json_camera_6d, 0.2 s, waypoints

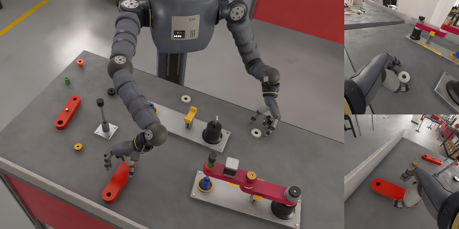R -184 195 1147, -17 82 54, -91 -34 23, 67, tips 15 6 124, 23 87 125, 7 88 125, -10 40 66, -21 39 60. L 356 56 1341, -58 78 23, -64 -61 47, 39, tips 15 -9 125, 15 -84 126, 6 -44 75, -10 -40 66, -21 -39 60. Base. Camera 1077, 5 -64 -77
{"right": {"position": [-0.184, 0.195, 1.147], "rotation": [-0.374, 0.454, -0.808, -0.911, -0.344, 0.229], "gripper": 0.067, "thumb": [0.015, 0.006, 0.124], "index": [0.023, 0.087, 0.125], "middle": [0.007, 0.088, 0.125], "ring": [-0.010, 0.040, 0.066], "little": [-0.021, 0.039, 0.060]}, "left": {"position": [0.356, 0.056, 1.341], "rotation": [-0.503, -0.123, -0.855, -0.643, -0.607, 0.466], "gripper": 0.039, "thumb": [0.015, -0.009, 0.125], "index": [0.015, -0.084, 0.126], "middle": [0.006, -0.044, 0.075], "ring": [-0.010, -0.040, 0.066], "little": [-0.021, -0.039, 0.060]}, "base": [0.000, 0.000, 0.000]}

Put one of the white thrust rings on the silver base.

{"right": {"position": [-0.184, 0.195, 1.147], "rotation": [-0.374, 0.454, -0.809, -0.911, -0.343, 0.228], "gripper": 0.067, "thumb": [0.015, 0.006, 0.124], "index": [0.023, 0.087, 0.125], "middle": [0.007, 0.088, 0.125], "ring": [-0.010, 0.040, 0.066], "little": [-0.021, 0.039, 0.060]}, "left": {"position": [0.352, 0.065, 1.348], "rotation": [-0.503, -0.123, -0.855, -0.643, -0.607, 0.466], "gripper": 0.035, "thumb": [0.015, -0.012, 0.125], "index": [0.015, -0.080, 0.126], "middle": [0.006, -0.043, 0.074], "ring": [-0.010, -0.040, 0.066], "little": [-0.021, -0.039, 0.060]}, "base": [0.000, 0.000, 0.000]}
